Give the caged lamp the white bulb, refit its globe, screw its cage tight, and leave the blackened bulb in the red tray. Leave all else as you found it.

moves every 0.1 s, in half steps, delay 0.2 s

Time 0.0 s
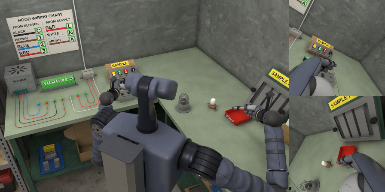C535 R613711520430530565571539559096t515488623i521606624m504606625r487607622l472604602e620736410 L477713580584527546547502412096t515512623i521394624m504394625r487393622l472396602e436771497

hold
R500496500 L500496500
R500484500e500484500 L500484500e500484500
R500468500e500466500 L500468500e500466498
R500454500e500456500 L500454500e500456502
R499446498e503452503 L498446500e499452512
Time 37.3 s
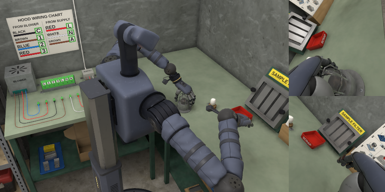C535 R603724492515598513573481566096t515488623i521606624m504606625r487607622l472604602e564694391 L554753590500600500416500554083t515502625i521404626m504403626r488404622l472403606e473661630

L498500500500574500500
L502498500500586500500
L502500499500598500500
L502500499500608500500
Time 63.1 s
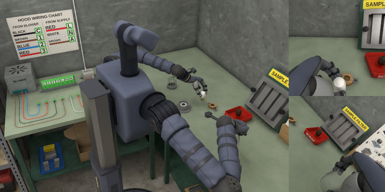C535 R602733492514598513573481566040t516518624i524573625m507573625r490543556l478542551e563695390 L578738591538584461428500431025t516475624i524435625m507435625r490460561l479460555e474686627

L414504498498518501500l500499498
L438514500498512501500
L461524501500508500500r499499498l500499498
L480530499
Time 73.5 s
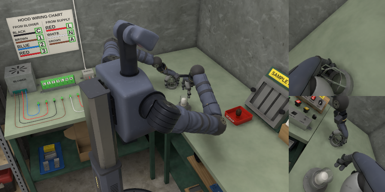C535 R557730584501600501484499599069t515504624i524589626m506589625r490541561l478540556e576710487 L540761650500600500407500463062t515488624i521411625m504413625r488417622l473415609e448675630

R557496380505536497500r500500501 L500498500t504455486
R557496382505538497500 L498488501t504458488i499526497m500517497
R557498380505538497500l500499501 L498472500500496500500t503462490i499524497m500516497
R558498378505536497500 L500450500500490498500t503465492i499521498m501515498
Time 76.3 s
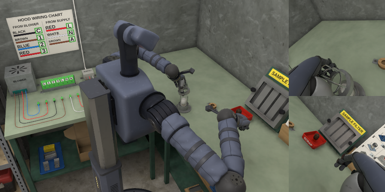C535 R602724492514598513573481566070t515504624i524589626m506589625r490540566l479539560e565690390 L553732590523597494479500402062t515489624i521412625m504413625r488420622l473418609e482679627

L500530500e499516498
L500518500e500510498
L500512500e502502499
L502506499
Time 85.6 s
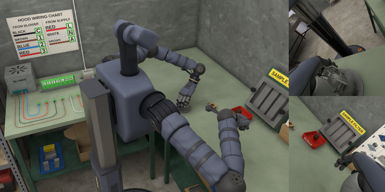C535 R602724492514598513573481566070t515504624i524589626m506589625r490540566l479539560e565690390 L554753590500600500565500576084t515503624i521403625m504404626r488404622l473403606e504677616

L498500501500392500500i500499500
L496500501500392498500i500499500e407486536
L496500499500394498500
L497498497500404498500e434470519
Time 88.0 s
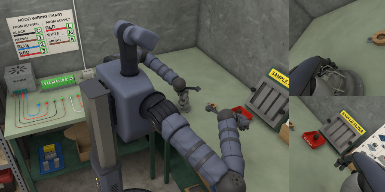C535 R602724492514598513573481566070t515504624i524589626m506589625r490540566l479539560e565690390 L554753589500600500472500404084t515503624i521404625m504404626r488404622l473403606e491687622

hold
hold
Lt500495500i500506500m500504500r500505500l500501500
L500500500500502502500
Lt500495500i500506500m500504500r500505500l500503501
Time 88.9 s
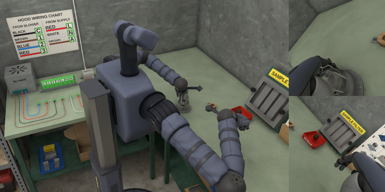C535 R602724492514598513573481566070t515504624i524589626m506589625r490540566l479539560e565690390 L554753589499600500478500403069t515495624i521412625m504410626r488411622l473411608e493689620

L498500500500508500500t500501500m500505500r500505500l500505500
L498500500500518500500t500491500i500507500m500502499l500498500e490488508
L498500500500530500500t501472497i500517500m500506499
L500500500500550500500t503455489i499525497m500512498
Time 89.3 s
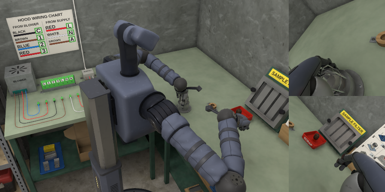C535 R602724492514598513573481566070t515504624i524589626m506589625r490540566l479539560e565690390 L554753589499600500473500404066t516494624i521412625m504413626r488418622l472420609e492688621

L500500500500572500500t503452486i499527496m500514497e446470528
L500500502498588500500t504452485i499530495m501516497r500502500l500502500
L499500504498598500500
L499500504498604500500l500502500e422456525
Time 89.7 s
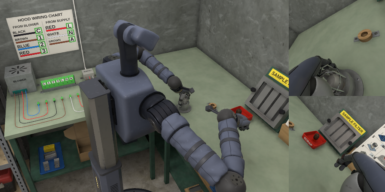C535 R602724492514598513573481566070t515504624i524589626m506589625r490540566l479539560e565690390 L554753589499600500435499424062t515490624i521413625m503413625r488418622l472416609e485684625

L501500502498602500500
L501500502498592500500
L502500500498582500500
Re500500500 L502500500498570500500e512444501
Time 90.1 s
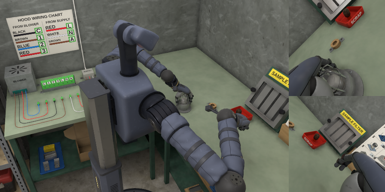C535 R602724492514598513573481566070t515504624i524589626m506589625r490540566l479539560e565690390 L553753589499600500401499487062t515490624i521413625m504413625r488420622l472418609e470675630

L502500500498556500500
L502500500500544500500
L502500500500540500500e526466494
L504500501500538500500e506502499
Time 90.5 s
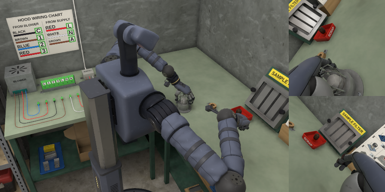C535 R602724492514598513573481566070t515504624i524589626m506589625r490540566l479539560e565690390 L553754590499600500406499534062t515490624i521413625m504413625r488420622l472418609e470664630

L504500501500538500500
L502500500500548500500
L502500500500558500500t501453485
L502500499500564500500
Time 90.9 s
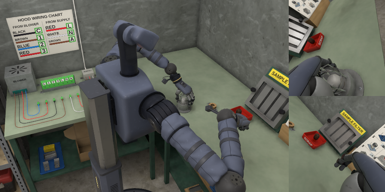C535 R602724492514598513573481566070t515504624i524589626m506589625r490540566l479539560e565690390 L553754590499600500420499559062t516490624i521413625m504413625r488420622l472418609e472664630

L502500499500576500500
L502500499500592500500e559534483
L504500499498602501500
L504500499500606502500e588518467
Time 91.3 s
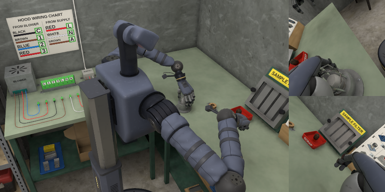C535 R602724492514598513573481566070t515504624i524589626m506589625r490540566l479539560e565690390 L554754590500600501459499591062t516490624i521413625m504413625r488420622l472418609e475673629

L502500499500606502500
L502500499500606502500e586502457
L502500499500606502500
L501500496500606500500e575496454
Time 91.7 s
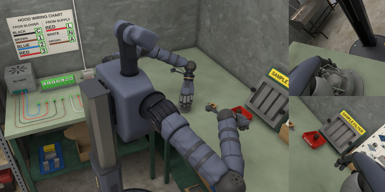C535 R602724492514598513573481566070t515504624i524589626m506589625r490540566l479539560e565690390 L554754590500600500534500594062t516489624i521413625m504413625r488420622l472418609e492677623

L501500496500606500500
L500500498501604502500e557490458
L500498498501584502500
L500498498501556502500i499531495r500507499
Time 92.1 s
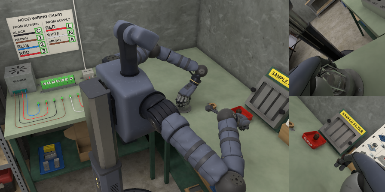C535 R602724492514598513573481566070t515504624i524589626m506589625r490540566l479539560e565690390 L554754590501600499590500543062t515489624i521413625m504413625r488420622l472418609e507676614

L500498498501536502500
L499498498502528500500
L500498498502528500500r500503500
L500498498500528502500
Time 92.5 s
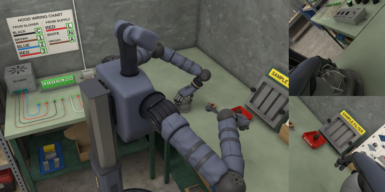C535 R602724492514598513573481566070t515504624i524589626m506589625r490540566l479539560e565690390 L554754590500600500600500506062t515489624i522413625m504413625r487422621l472418609e513674610

L500498498500530500500e505490495
L500498500500534500500
L500500500502528500500
hold
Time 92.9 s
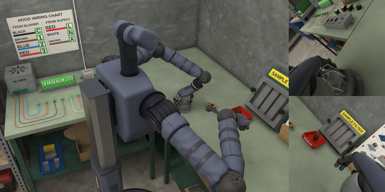C535 R602724492514598513573481566070t515504624i524589626m506589625r490540566l479539560e565690390 L554754590500600499599500484062t515489624i522413625m504413625r487421622l472418609e514673609

L500498500
hold
hold
hold
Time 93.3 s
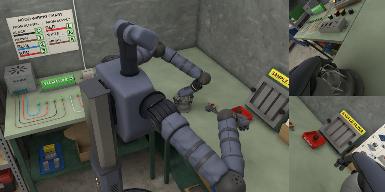C535 R602724492514598513573481566070t515504624i524589626m506589625r490540566l479539560e565690390 L554754590500600500597500475062t514489624i522413625m504413625r487421622l472418609e515672608

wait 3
Lt502466493i499522498m501512499r501502500
L498498500500498500500t500490499i499506500m500504500r500501500
Lt500501500i500499500m500499500r500499500l500499500
L500498500t500502500i500498500m500498500r500498500l500497500
Lt500502500i500497500m500497500r500496500l500496500
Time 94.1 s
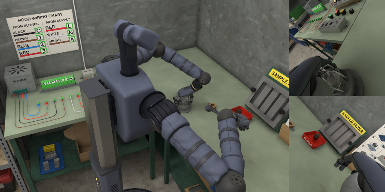C535 R602724492514598513573481566070t515504624i524589626m506589625r490540566l479539560e565690390 L554754590500600500597500476063t514490624i522412625m504413626r487421622l472418609e514672608

L500498498500498500500t500503500i500496500m500496500r500494500l500495500
L500500498500494500500t501513499i500488500m500488500r500485500l500491498
L500500500500488502500t501511500i500491500m500491500l501492498
L500500502500468500500t501506500i499497500m500497500
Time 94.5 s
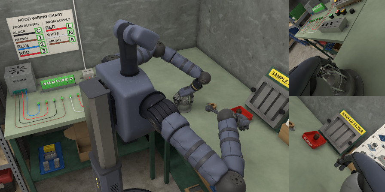C535 R602724492514598513573481566070t515504624i524589626m506589625r490540566l479539560e565690390 L555753589500600500597500477072t514495624i522407625m504408626r487415622l472413609e514672608

L498500501500444500500i499504500m500503500l500496499e489508510
L498500501500418500500t500498500
L500500502500402500500i500502500e472514524
L499500504500394500500
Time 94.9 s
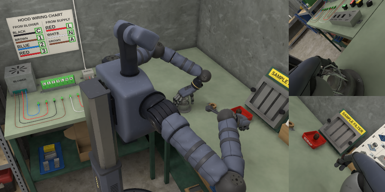C535 R602725492514598513573481566070t515504624i524589626m506589625r490540566l479539560e565690390 L554754590499600500600501508086t515504624i521403626m504403626r487404622l473405607e513674609

L500500502500392500500
L498500501500392500500e432506546
L498500501500392500500
L498500501500392498500e413492547
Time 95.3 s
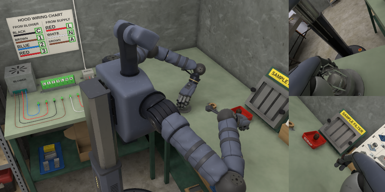C535 R602724492514598513573481566070t515504624i524589626m506589625r490540566l479539560e565690390 L555754590499600500564500576084t515502624i521404626m504404626r487404622l473405607e504677616

L496500501500392498500
L496498499500394498500
L498498500500396500500e415478527
L499500498500408500500
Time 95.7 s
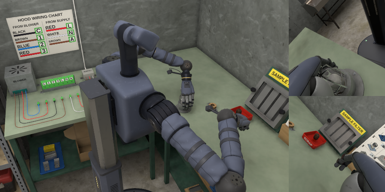C535 R602724492514598513573481566070t515504624i524589626m506589625r490540566l479539560e565690390 L554754590499600500490500599084t515502624i521404626m504404626r487404622l473405607e487676625

L499500498500420498500
L499500498500428498500e475456509
L499498498500440498500
L499498498500452500500
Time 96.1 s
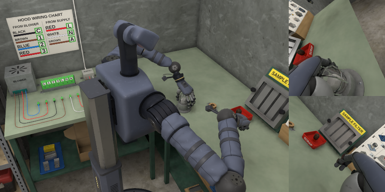C535 R602724492514598513573481566070t515504624i524589626m506589625r490540566l479539560e565690390 L554754590499600500431499572084t515502624i521404626m504404626r487404622l473405607e473671630

L499500498500458500500e502478499
L500500498500460500500
L499500498500458500500
L498500500500450502500
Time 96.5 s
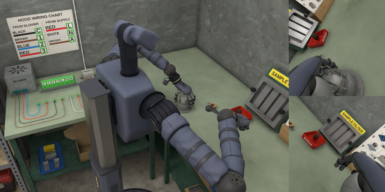C535 R602724492514598513573481566070t515504624i524589626m506589625r490540566l479539560e565690390 L554754590500600500410499544084t515502624i521404626m504404626r487404622l473405607e472662630

L500500502500438500500
L502500500500430498500
L502498500500416498500e516546493
L502498499500402500500
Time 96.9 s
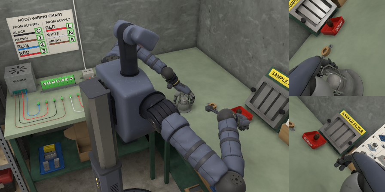C535 R602724492514598513573481566070t515504624i524589626m506589625r490540566l479539560e565690390 L553754590499600500400499505083t515502624i521404626m504404626r487404622l473405607e468670630

L504500499502394500500e570542482
L503502497502392500500
L502500499502400500500e586536467
L500500498502412500500
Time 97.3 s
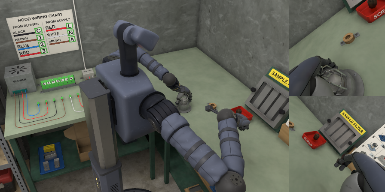C535 R602724492514598513573481566070t515504624i524589626m506589625r490540566l479539560e565690390 L554753590500600499422499438083t515502624i521404626m504404626r487404622l473405607e475680628

L500500498501430502500
L499502498500450502500
L500500500500470500500e524506487
hold
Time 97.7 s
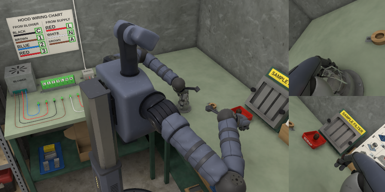C535 R602724492514598513573481566070t515504624i524589626m506589625r490540566l479539560e565690390 L554753589500600500470500405083t515502624i521404626m504404626r487404622l473405607e490687622

hold
hold
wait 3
L500502500
hold
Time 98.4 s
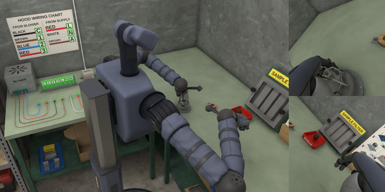C535 R602724492514598513573481566070t515504624i524589626m506589625r490540566l479539560e565690390 L554753589500600500479500402083t515502624i521404626m504404626r487404622l473405607e493688620

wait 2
Lt500494501i500504500m500504500r500504500l500505502
L500500500500502500500
Lt500495500i500504500m500504500r500504500l500505502
Lt500497500i500504500m500505500r500504500l500505501
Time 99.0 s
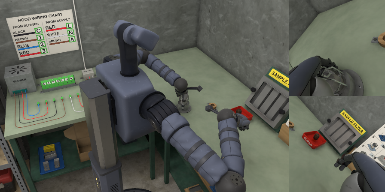C535 R602724492514598513573481566070t515504624i524589626m506589625r490540566l479539560e565690390 L554754589500600500479500402081t515501624i521405626m504405626r487405622l473406608e493688620

L500500500500502500500t500498500i500504500r500505500
Lt500497500i500504500m500505500r500505500l500503500
L498500500500504500500i500504500m500505500r500505500l500503499
L498500500500508500500t500497500i500504500m500505500r500505500l500503500
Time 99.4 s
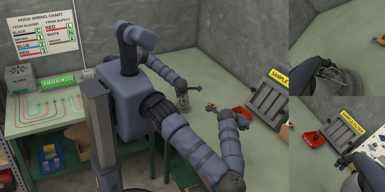C535 R602724492514598513573481566070t515504624i524589626m506589625r490540566l479539560e565690390 L554754589500600500477500403070t515495625i521411626m504411626r487411622l473414610e493688620

L498500500500516500500t499500500i500499500m500500499l500499500
L500500500500530500500t500482499i500508500m500504499
L500498500500552500500t501464494i500519499m500510498l500499500
L500498500500572500500t503452487i499526497m501514498e448466529
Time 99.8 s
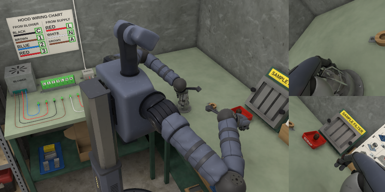C535 R602724492514598513573481566070t515504624i524589626m506589625r490540566l479539560e565690390 L554754589500600500473500404066t516494625i521412626m504413626r487416622l473417609e491688621

L500498502500588500500i499526497
L499498504500598500500t504453486i499529495m501518497r500503500l500503500
L501498504498604500500e420460524
L501500504498604500500
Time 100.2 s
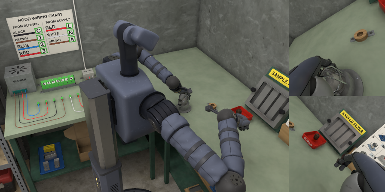C535 R602724492514598513573481566070t515504624i524589626m506589625r490540566l479539560e565690390 L554754589499600500429500430062t515489625i521413626m503413625r487417622l473415609e481682626

L501500502498594500500
L501500502498582500500e493448504
L502500500498570500500
L502498500498556500500
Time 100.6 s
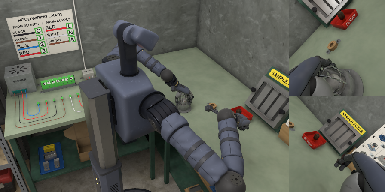C535 R602724492514598513573481566070t515504624i524589626m506589625r490540566l479539560e565690390 L553754590499600501400499496061t516489625i521413625m503414625r487420622l473418610e468674630

L502498500500544500500
L501498502500540500500e522476495
L504498501500540500500e502514500
L504500501500540500500e491544504
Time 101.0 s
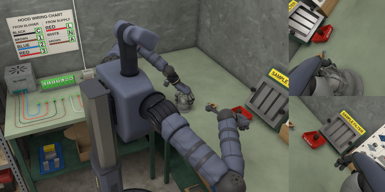C535 R602724492514598513573481566070t515504624i524589626m506589625r490540566l479539560e565690390 L553754590499600500408499539061t516490625i521413625m503414625r487420622l473418610e472662630

L502500500500552500500
L502500500500566500500
L502498500498574500500
L502498500498586501500
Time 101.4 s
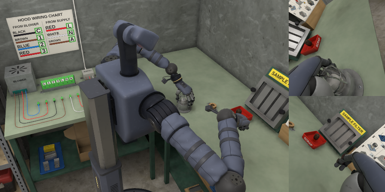C535 R602724492514598513573481566070t515504624i524589626m506589625r490540566l479539560e565690390 L553754590499600501425499566061t517490625i521413625m503414625r487420622l473418610e472668630

L502500500500598502500
L502498499500600500500t501453485e580516474
L502498499500592500500
L502498499500582502500
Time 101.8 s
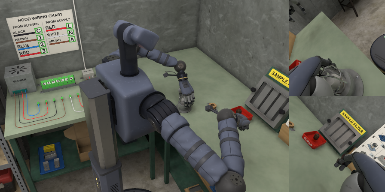C535 R602724492514598513573481566070t515504624i524589626m506589625r490540566l479539560e565690390 L554754590500600500468500595061t517489625i521413625m503414625r487420622l473418610e481677627

L502498499500572502500e563504470
L500498498500560502500t500454486i499530496
L500498498500552502500
L500498498500542502500
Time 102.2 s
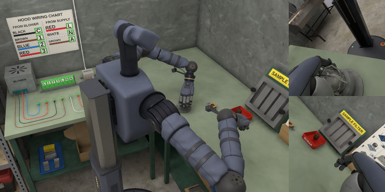C535 R602724492514598513573481566070t515504624i524589626m506589625r490540566l479539560e565690390 L554754590500600500537500593061t517489625i521413625m503414625r487420622l473418610e495678622

L500498498502534500500
L500498498502530500500
L500498498500530502500e526494484
L500498498500522502500
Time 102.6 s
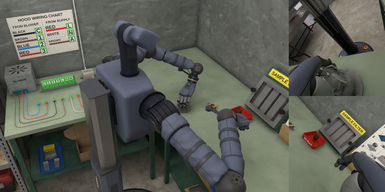C535 R602724492514598513573481566070t515504624i524589626m506589625r490540566l479539560e565690390 L554754590500600500564500577061t516489625i521412625m503413625r487420622l473418610e502678618

L500498498501514502500
L500498498502512500500
L500498498500512500500
L500498498500510502500
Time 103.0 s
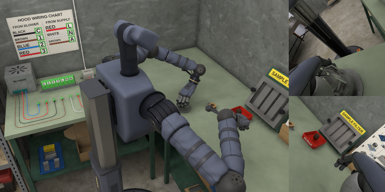C535 R602724492514598513573481566070t515504624i524589626m506589625r490540566l479539560e565690390 L554754590500600500575500566061t516489625i521412625m503413625r487420622l473418610e505677616

L500498498501510502500
L500498498502510500500
L500498498500510500500t500454486m502518497
L500498498500510502500
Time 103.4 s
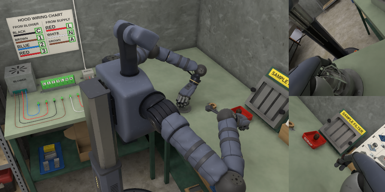C535 R602724492514598513573481566070t515504624i524589626m506589625r490540566l479539560e565690390 L554754590500600500580500560061t516489625i521412625m503413625r487420622l473418610e506677615

L500498498501510502500
L500498498502510500500
L500498498502512500500
L500498498500520500500
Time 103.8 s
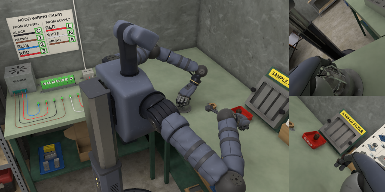C535 R602724492514598513573481566070t515504624i524589626m506589625r490540566l479539560e565690390 L554754590500600500584501554061t515489625i521412625m504413626r487420622l473418610e507677614

L500498498500526502500
L500498498501530502500
L500498498502530500500
L500498498502530500500e515490489
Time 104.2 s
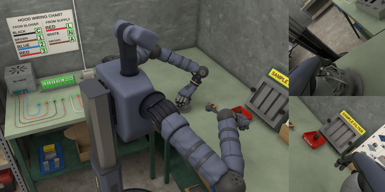C535 R602724492514598513573481566070t515504624i524589626m506589625r490540566l479539560e565690390 L554754590500600499591500542061t514489625i521412625m504413626r487420622l473418610e509677613

L500498500502530500500
L500500502500494500500
Lt492455486i502532495
hold
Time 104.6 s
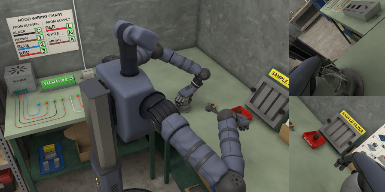C535 R602724492514598513573481566070t515504624i524589626m506589625r490540566l479539560e565690390 L555754589500600500597500523061t522488625i519411625m502414626r487420622l473418610e512676611

hold
hold
L498498500502508500500t495455485
L496498499502514499500
